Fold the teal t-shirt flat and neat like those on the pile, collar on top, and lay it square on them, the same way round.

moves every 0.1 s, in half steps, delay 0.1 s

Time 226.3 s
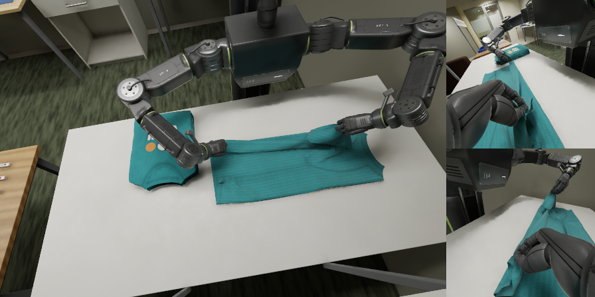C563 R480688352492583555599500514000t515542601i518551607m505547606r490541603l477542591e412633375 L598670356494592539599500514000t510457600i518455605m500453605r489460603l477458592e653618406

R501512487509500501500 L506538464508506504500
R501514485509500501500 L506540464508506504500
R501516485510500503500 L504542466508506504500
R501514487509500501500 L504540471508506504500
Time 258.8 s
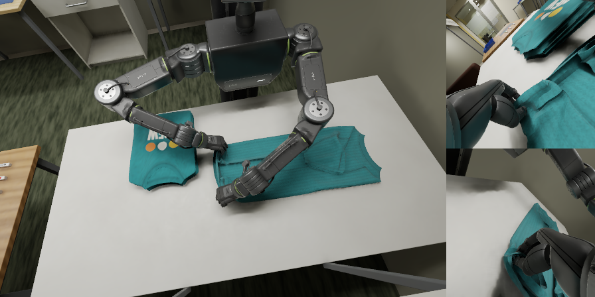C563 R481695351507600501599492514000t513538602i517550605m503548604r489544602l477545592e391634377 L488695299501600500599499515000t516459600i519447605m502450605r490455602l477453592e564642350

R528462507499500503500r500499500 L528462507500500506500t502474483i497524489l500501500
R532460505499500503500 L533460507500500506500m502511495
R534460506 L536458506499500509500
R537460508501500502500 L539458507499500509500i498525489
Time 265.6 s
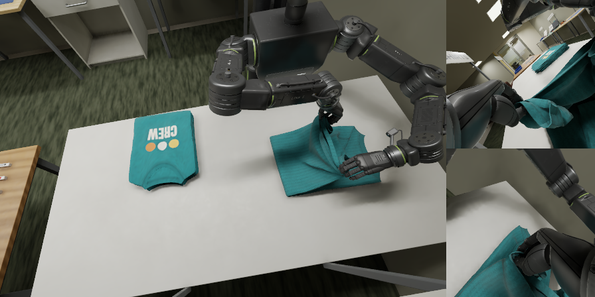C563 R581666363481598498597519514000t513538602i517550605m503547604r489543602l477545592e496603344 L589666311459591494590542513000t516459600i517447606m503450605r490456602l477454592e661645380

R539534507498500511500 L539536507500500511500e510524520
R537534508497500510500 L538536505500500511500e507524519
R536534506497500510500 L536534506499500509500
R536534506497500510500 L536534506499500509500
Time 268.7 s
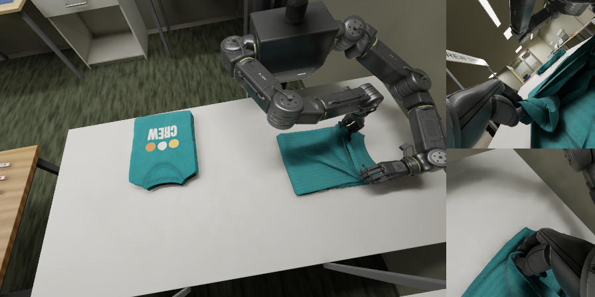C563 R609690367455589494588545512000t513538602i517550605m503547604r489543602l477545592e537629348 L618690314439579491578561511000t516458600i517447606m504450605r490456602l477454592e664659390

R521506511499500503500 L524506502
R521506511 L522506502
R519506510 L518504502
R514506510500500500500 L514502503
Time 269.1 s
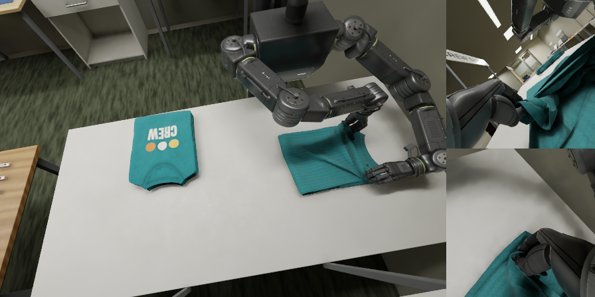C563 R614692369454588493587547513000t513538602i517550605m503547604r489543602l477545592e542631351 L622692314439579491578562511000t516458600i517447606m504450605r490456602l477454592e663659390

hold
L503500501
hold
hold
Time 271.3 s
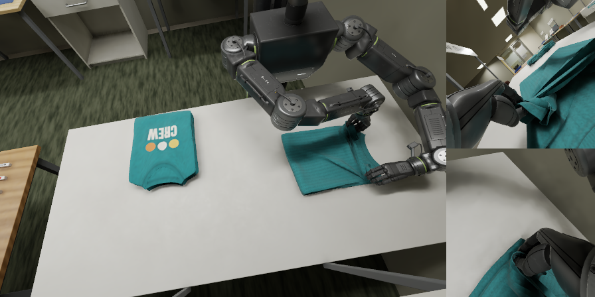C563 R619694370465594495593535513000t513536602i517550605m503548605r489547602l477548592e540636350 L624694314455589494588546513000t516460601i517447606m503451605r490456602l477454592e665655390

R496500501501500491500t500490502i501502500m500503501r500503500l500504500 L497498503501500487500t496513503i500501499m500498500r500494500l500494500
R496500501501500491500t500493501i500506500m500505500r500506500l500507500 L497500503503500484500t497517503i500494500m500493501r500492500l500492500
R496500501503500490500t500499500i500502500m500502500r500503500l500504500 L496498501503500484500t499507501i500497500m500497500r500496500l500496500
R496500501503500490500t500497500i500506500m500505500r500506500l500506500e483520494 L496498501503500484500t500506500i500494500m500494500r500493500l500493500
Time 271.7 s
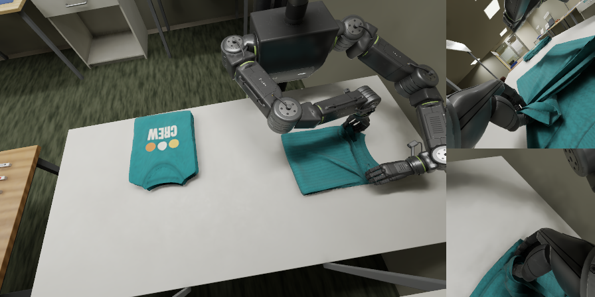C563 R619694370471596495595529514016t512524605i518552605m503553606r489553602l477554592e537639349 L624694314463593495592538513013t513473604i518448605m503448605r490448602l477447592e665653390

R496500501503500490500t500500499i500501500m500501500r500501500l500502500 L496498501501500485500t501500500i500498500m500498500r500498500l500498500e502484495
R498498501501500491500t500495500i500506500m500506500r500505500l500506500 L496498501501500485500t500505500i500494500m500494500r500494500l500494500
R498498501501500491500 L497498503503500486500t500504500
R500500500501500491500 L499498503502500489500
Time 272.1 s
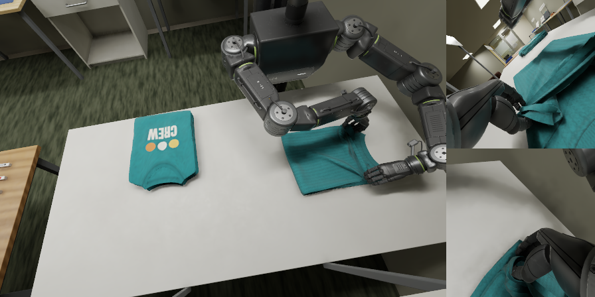C563 R619694370476597497596524514022t512522604i518557605m503557606r489557602l477559592e535641348 L624694314472596496595528514023t513479605i518443605m503443605r490442602l477441592e666651389

R503502501501500491500 L503500503501500491500
R509502501501500491500 L508500505501500491500
R513500501 L513500506502500493500
R520500501500500494500 L518500508502500493500
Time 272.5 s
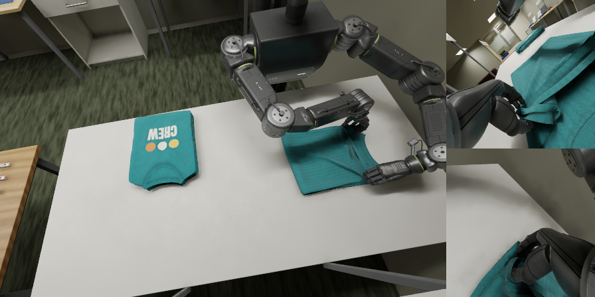C563 R620695370482598498597519514029t512519605i518561605m503561606r489561602l477563592e533643347 L625695314478597497596522514030t512482604i518439605m503439605r489439602l477438592e666649389

R522500502502500493500 L522500509502500493500
R527500503501500491500 L525500510502500493500
R527500503501500491500 L527500509501500491500
R529500502499500492500 L529500508
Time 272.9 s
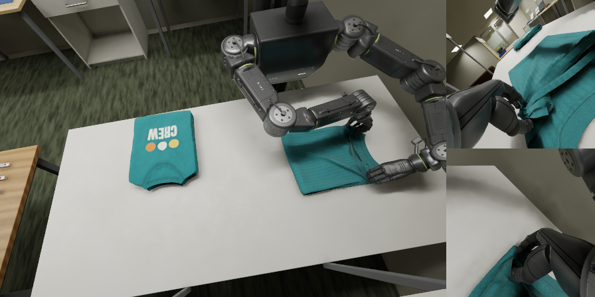C563 R624695370485599498598515514030t512519605i518561605m503561606r489561602l477563592e535644349 L629695315482598498597518514030t512482604i518439605m503439605r489439602l477438592e667649390

R529500502500500494500 L529500508500500494500
R529500502502500493500 L529498508502500493500e504488500
R527500503501500491500 L527498509501500491500e506486504
R522500502501500491500 L524498508501500491500e505484502
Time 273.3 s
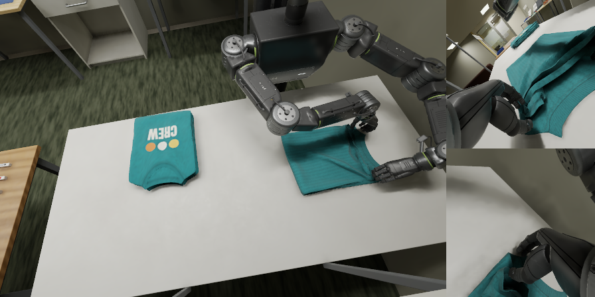C563 R630695370489599499598511514030t512519605i518561605m503561606r489561602l477563592e538645351 L635695317486599499598514514030t512482604i518439605m503439605r489439602l477438592e668647391

R520500501499500492500 L520500508502500493500e503484503
R513500500502500493500 L517498506502500493500
R508498499502500493500t501499500r500501500 L513498506502500493500t500501500m500499500l500499500
R503492497500500494500 L508492505500500494500
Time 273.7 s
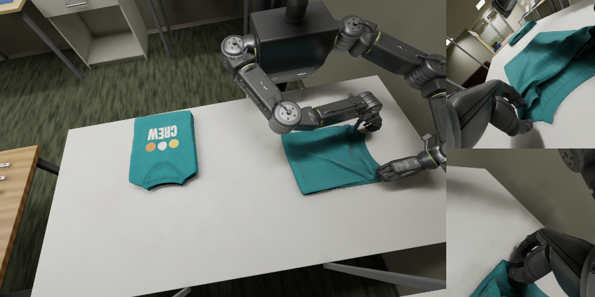C563 R634696370494600499599506515030t512519605i518561605m503561606r489561602l477563592e540647352 L639696318490600499598510515030t512482604i518439605m503439605r489439602l477438592e669645392

R499484498t500498500i500501500m500501500r500502500l500501500 L504484505500500494500i500499500r500499500l500498500
R497472497500500496500 L501472504500500494500t500501500m500499500e504480499
R493462498t500498500i500502500m500502500r500502500l500502500 L501462504502500493500t500502500i500498500m500499500r500498500e504468499
R490452497500500496500 L499450503502500493500m500499500l500499500e504462499
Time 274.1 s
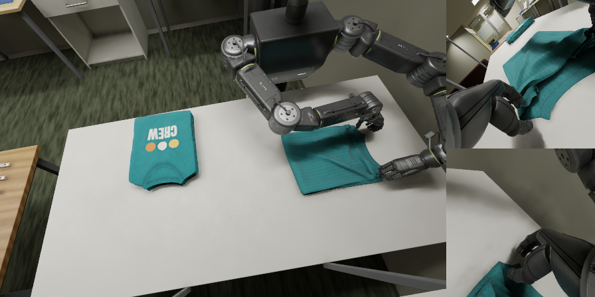C563 R634693369497600499599503515032t513517605i518561605m503562606r489562603l477563592e539646351 L641693318494600500599506515032t512483604i518439605m503438605r489438602l477436592e670643392

R490444497t500498500i500502500l500502500 L499444503i500498500m500498500r500498500l500499500e503460497
R489440498 L499438503500500496500l500499500e502456495
R489440498501500497500 L500440504500500496500e502460499
R489458498 L500456504500500496500e500472496
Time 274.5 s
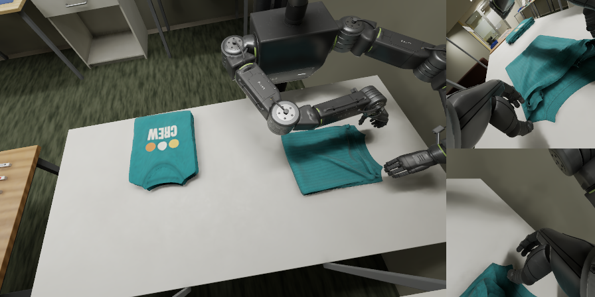C563 R633684368499600500599501515035t513515605i518563605m503563606r489564603l477565592e538642349 L642684318498600500599502515035t512484604i518437605m503436605r489436602l477435592e671635392

hold
R496494501
hold
hold
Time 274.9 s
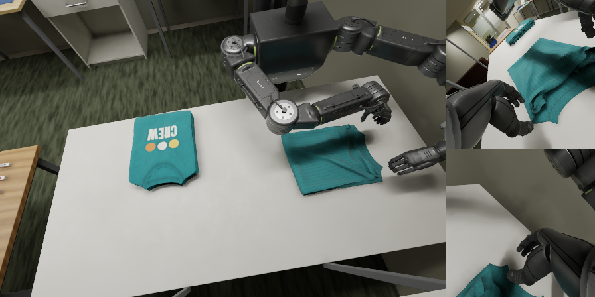C563 R632679368500600500599500514036t512515605i518564605m503563606r489564603l477566592e536640348 L642679319500600500599500515036t512484604i518436605m503436605r489436602l477435592e671632393

L496496501
R496492501e503494501 L496490501e498494494
R498480501e503482501 L498478501e499482496
R498464501e503468501 L498464501e499468496
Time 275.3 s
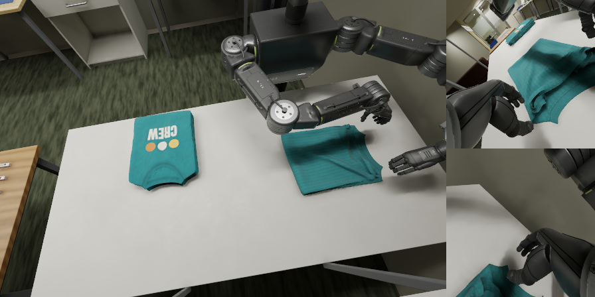C563 R632679368500600500599500515036t512515605i518564605m503563606r489564603l477566592e536640348 L642679319500600500599500515036t512484604i518436605m503436605r489436602l477435592e671631393

R499450503e503456501 L497450503e499458496
R497442503e503450501 L497442503e499452496
R497442503e503448501 L497442503e499450496
R496446501e503450501 L498446501e499450496
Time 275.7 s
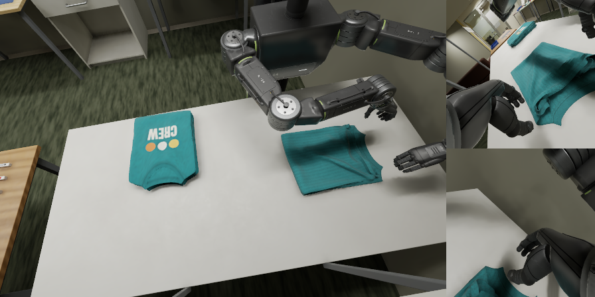C563 R632671368500600500599500515036t512515605i518564605m503563606r489564603l477566592e536633348 L642671319500600500599500515036t512484604i518436605m503436605r489436602l477435592e671624393

R498448501e503452501 L498448501e499450496
R498452501e503454501 L498452501e499454496
R497454503e503456501 L497454503e499456496
R497454503e501456502 L497454503e499456496
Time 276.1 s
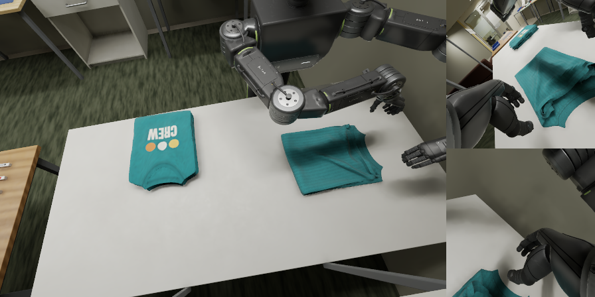C563 R632662368500600500599500515036t512515605i518564605m503563606r489564603l477566592e536624348 L642662319500600500599500515036t512484604i518436605m503436605r489436602l477435592e671615393

R497450503e501452502 L497448503e499452496
R498444501e503448501 L498444501e499448496
R498450501e503452501 L498450501e499452496
R496454501e503456501 L496454501e499456496
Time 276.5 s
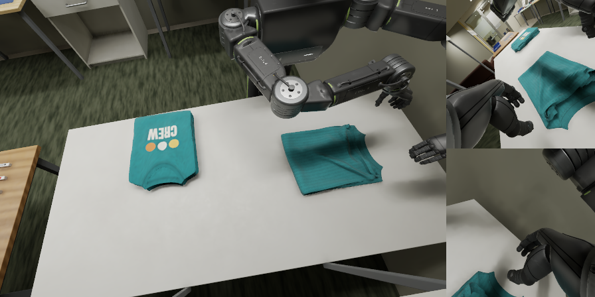C563 R632653368500600500599500514036t512515605i518564605m503563606r489564603l477566592e536615348 L642653319500600501599500515036t512484604i518436605m503436605r489436602l477435592e671607393

R497454503e501456502 L497454503e499456496
R497456503e501454502 L497454503e499452496
R497466503e501460502 L499464503e499458496
R496480501
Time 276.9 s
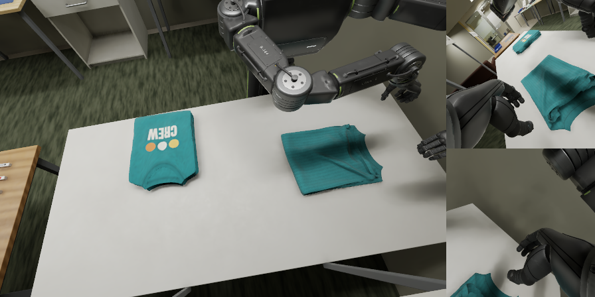C563 R632645368500600500599500514036t512515605i518564605m503563606r489564603l477566592e536607348 L642645319500600501599500515036t512484604i518436605m503436605r489436602l477435592e671598393

R498492501 L496492501
hold
hold
hold
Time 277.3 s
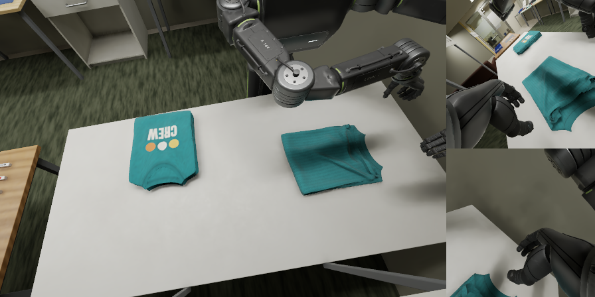C563 R632643368500600500599500515036t512515605i518564605m503563606r489564603l477566592e536604348 L642643319500600500599500515036t512484604i518436605m503436605r489436602l477435592e671595392

hold
B500500497
B498502488
B496504475
B494506461
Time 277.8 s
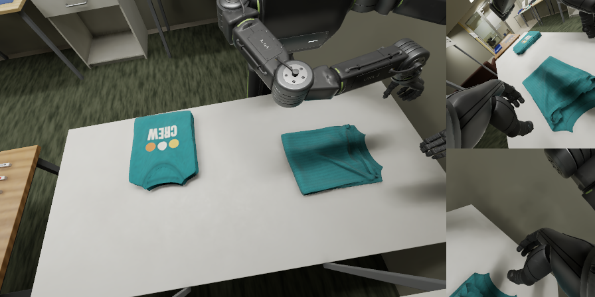C563 R631643367500600500599500513036t512515605i518564605m503563606r489564603l477566592e535604349 L640643317500600500599500513036t512484604i518436605m503436605r489436602l477435592e671595391

B493508450
B492510440
L499498503 B491511432
B490512428
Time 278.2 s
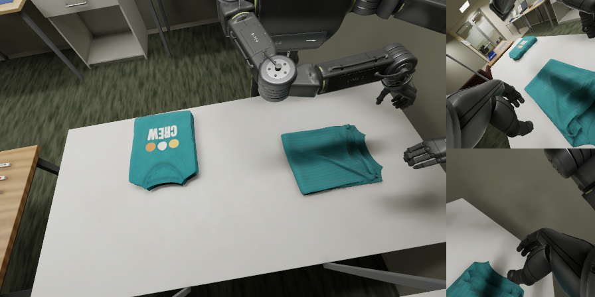C563 R623643359500600500600500499036t512515605i518564605m503563606r489564603l477566592e525604355 L624643309500600500600500499036t512484604i518436605m503436605r489436602l477435592e665595377

R497498503 B490512427
B490512428
B490511433
B491510440
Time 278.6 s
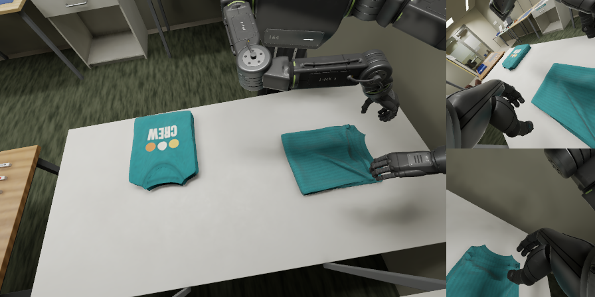C563 R608643350500600500597500477036t512515605i518564605m503563606r489564603l477566592e512604368 L599643301500600501597500477036t512484604i518436605m503436605r489436602l477435592e654595358

B493508450
B495506462
B497504475
B499502488
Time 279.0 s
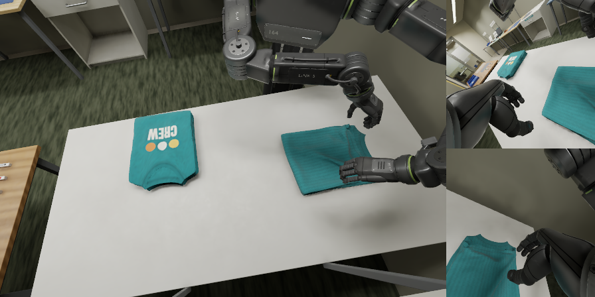C563 R597643346500600500592500462036t512515605i518564605m503563606r489564603l477566592e504604378 L580643299500600501593500462036t512484604i518436605m503436605r489436602l477435592e643595347

hold
hold
hold
hold
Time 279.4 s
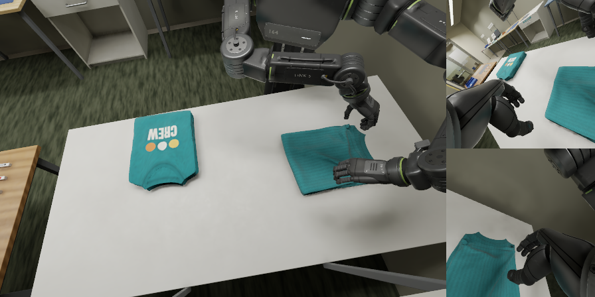C563 R595643345500600500592500460036t512515605i518564605m503563606r489564603l477566592e503604379 L577643298500600501592500460036t512484604i518436605m503436605r489436602l477435592e641595345

R486506509501516497500 L491508505499496498500
R475514514503530497500i500499500 L484518508499490496500i500501500m500501500r500501500
R466520517505540496500 L480524510500488494500
R464520518505544496500t500501500l500499500 L478524508499486492500i500499500m500499500
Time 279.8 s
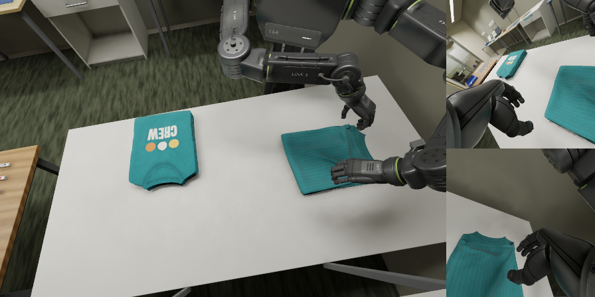C563 R593645346501600501587500450036t512515605i518563605m503563606r489564603l477566592e501604380 L576645299501600500593499463035t512484604i518437605m503436605r489436602l477435592e641596345

R464520518505544496500 L478524508499488492500i500500501m500501500
R466522517503544497500 L480524510500488494500i500500501
R468522516503544497500 L482524509498486494500i500501500m500501500
R467522514505544496500 L482526509498486494500t500499500i500502499l500501500
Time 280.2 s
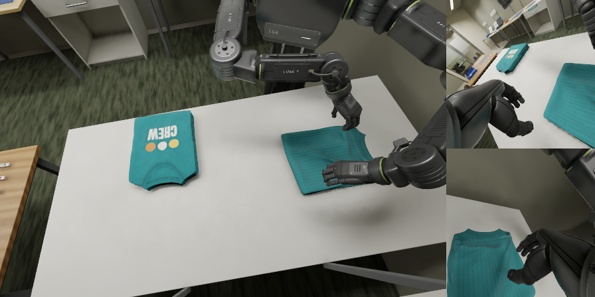C563 R586649349504600503570499429035t513516605i518563605m503563606r489564603l477565592e495607381 L572650300506600501595495471035t512484604i518436606m503437605r489437602l477435592e640597345

R468522516505544496500 L479526508498486494500i500501499
R465522515505544496500e484520508 L479526508500488494500
R467522514505544496500e486518507 L479524508500488494500
R467522514505544496500i500499500m500499500r500499500 L482524509499486492500r500501500
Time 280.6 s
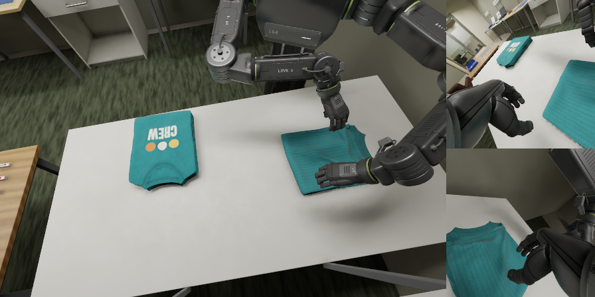C563 R581653351508600504548500412035t513516605i518563605m503563606r489564603l477565592e491611382 L569655301510600501597491479034t512484604i518438605m503437605r489437602l477435592e639598344

R469522514503542497500 L484524508497486493500
R471524513503542497500e495510504 L484524508498486494500
R471524513505544496500e497506503 L484524508500488494500
R470524511505544496500t500501500l500499500e499490498 L486524507500488494500i500499500
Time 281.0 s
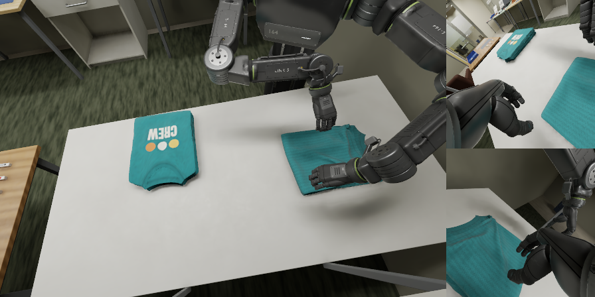C563 R576657353512599504523501403034t513516605i518562605m503562606r489563603l477565592e489614384 L566659301514599501598486487034t512484604i518438605m503437605r489437602l477436592e637598344

R472524511505544496500e501468491 L486524507499486492500t501495499i500501500m500501500
R473522508505544496500e505446485 L486524507497486493500t500499500
R473522508506544498500e513440484 L486522507498486494500t500495499i500502500
R473522508506544498500m500499500r500499500e519446487 L488522509500488494500t500502500i500500501l500501500
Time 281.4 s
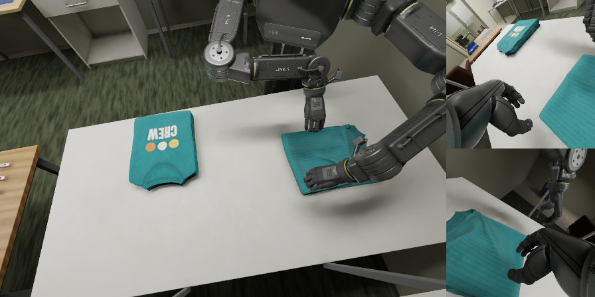C563 R571662354516599503496504400033t513516605i518562605m503562606r489563603l477564592e489610383 L564664302518598502598482496031t513481604i518438605m503438605r489438602l477436592e635599343

R472524506507542497500e515454490 L488524509500490494500
R472524504509540496500e514464493 L488524509500492494500t500503501
R474524503509538496500e513476495 L489524506498494494500
R474524505511538496500e509484496 L489524506498496494500
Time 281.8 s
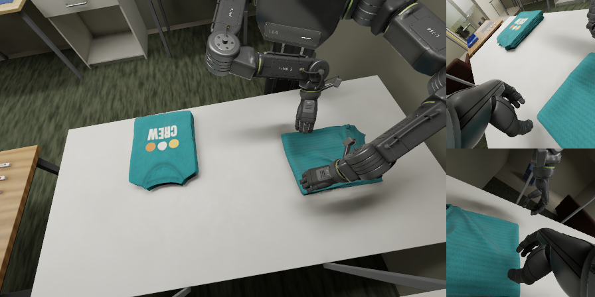C563 R566666355519598504471509405032t513516605i518562605m503561606r489562603l477564592e491602381 L562669303522597504598478501032t513483604i518438606m503438605r489438602l477436592e633600342

R476524505511538496500e507486497 L489524506498496494500
R476524505511538496500t500501500i500499500e506492498 L490524508500496494500t500499500i500501499r500501500
R476524505512536498500e506494498 L490522508500496494500
R477526507512536498500e506502498 L490522508500496494500e478502493
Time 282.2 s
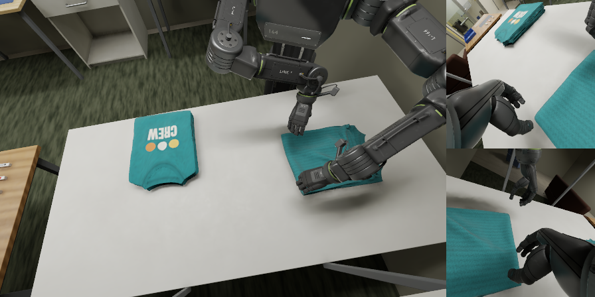C563 R562671355523597505450517415032t513517605i518562605m503561606r489562603l477564592e493599380 L561673304525597504597474504032t513483605i518439605m503438605r489438602l477436592e630601341

R476526505512538498500e506506500 L490522508498496494500
R476526505511538496500l500499500e504510500 L489522506498496494500m500501500
R478526504511538496500e498508501 L490524508498496494500
R478526504511538496500e496512501 L492524507500496494500
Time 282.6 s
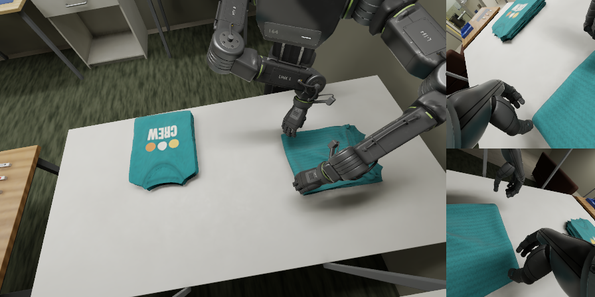C563 R558676356526596507432524430031t513517605i518561605m503561606r489562603l477564592e494600380 L559677305529596504595471507031t513483605i518439605m503439605r490438602l477436592e627601340

R478526504511538496500e496512501 L492522507500496494500
R478526504511538496500e499518503 L492522507500496494500l500501500
R480528503511538496500e499520503 L492522507498496494500
R480528503511538496500e497520503 L492522507499496496500
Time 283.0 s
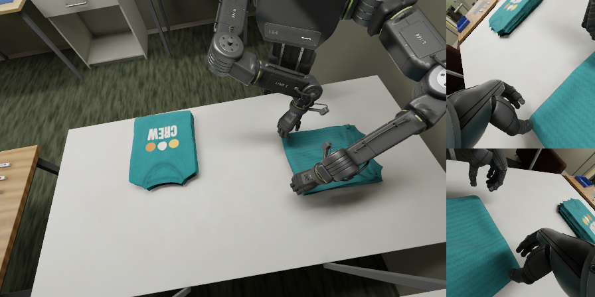C563 R555680356531595507419530450031t513517605i518561605m503561606r489562603l476563592e493602380 L558682305532594505594467509031t513482605i518439605m503439605r490438602l477437592e624603339

R480528503511538496500e497522503 L494522507498496494500
R479528501511538496500e493522505 L496522506500496494500
R481528501511536496500e491522505 L494522507500496494500
R481526501511534496500e494526507 L496522506498496494500
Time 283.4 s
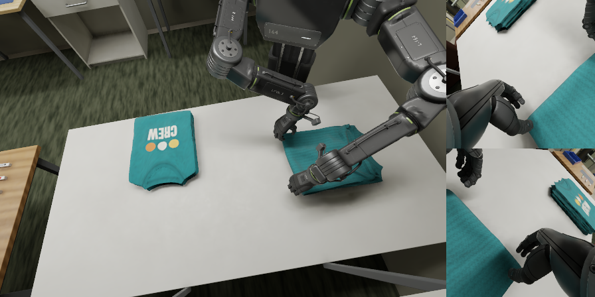C563 R551686356535594506410535473031t513517605i518561605m503561606r489562603l476563592e493606381 L557686306535593505593464511031t513482605i518439605m503439605r490438602l477437592e621604339

R488518502507524497500e495516504 L498514505499496496500
hold
hold
R499498503
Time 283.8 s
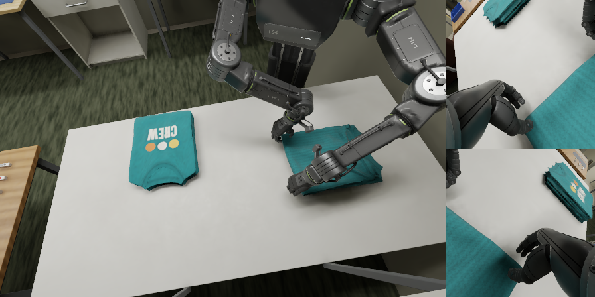C563 R550689356537593505408538486031t513517605i518561605m503561606r489562603l476563592e492609382 L557689307537593506592462513031t513482605i518439605m503439605r490438602l477437592e619605338

R499498503500500500500
hold
R498504501 L499504503
R496510501 L501510502
R497518503e500520504 L501516502
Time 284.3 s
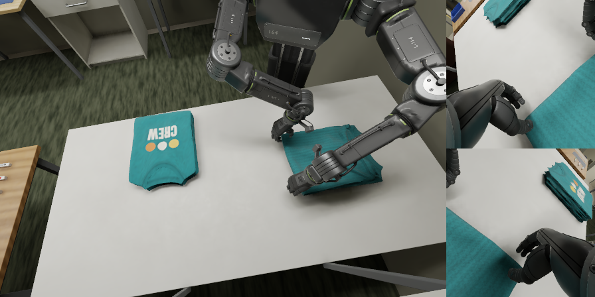C563 R550689356537593505408538487031t513517605i518561605m503561606r489562603l476563592e492609382 L557689307537593506592462514031t513482605i518439605m503439605r490438602l477437592e619606338

R497522503e498526507 L503522503
R495524504e498528507 L503526503
R495526504e499530509 L505526502
R495526504e501530508 L503526503
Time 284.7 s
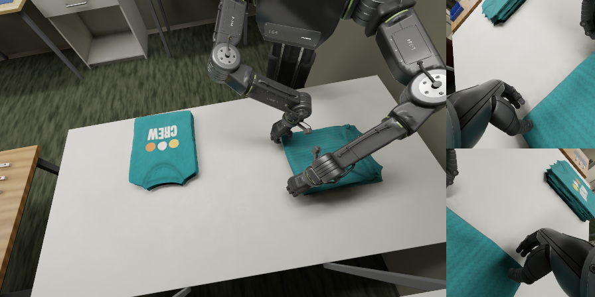C563 R549693356537593506408538487031t513517605i518561605m503561606r489562603l476563592e492612383 L557693306537593506592462513031t513482605i518439605m503439605r490438602l477437592e619608339

R497526503 L503524503498502501500
R497522503 L503522501
R497516503 L503516501
R497510503 L501510502500500500500
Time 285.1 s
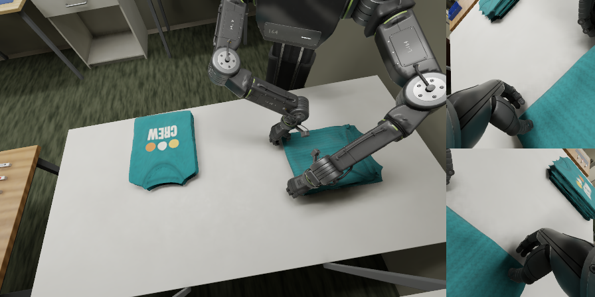C563 R549697356537593506408538487031t513517605i518561605m503561606r489562603l476563592e492617384 L558697306537593505592463513031t513482605i518439605m503439605r490438602l477437592e618610339

R499504503
hold
hold
hold
hold
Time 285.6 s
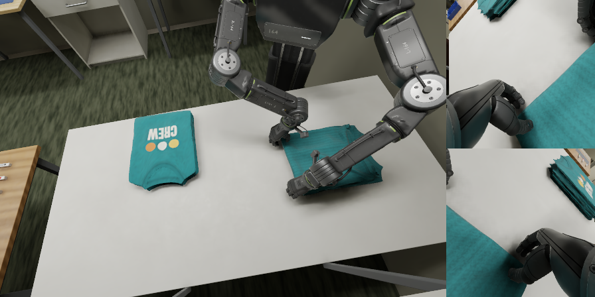C563 R548699356537593505408537487031t513517605i518561605m503561606r489562603l476563592e492618384 L558699306537593505592463513031t513482605i518439605m503439605r490438602l477437592e617611339

R499500503 L500500504
L501502504
R499502503 L503504503
R501502502 L503506503
L503506503
L501506504
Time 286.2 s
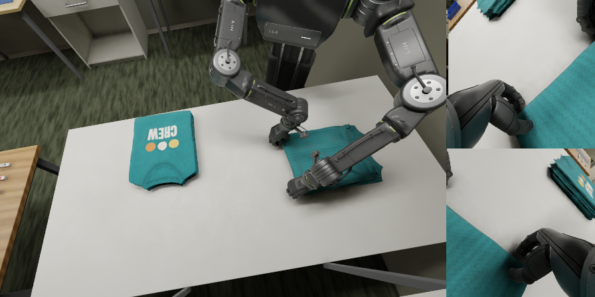C563 R548699356537593505408538487031t513517605i518561605m503561606r489562603l476563592e492618384 L559700306537593505592463513031t513482605i518439605m503439605r490438602l477437592e617612339

R499500503 L503508503
R499502503 Li500499501
R501502502
Lm500499501
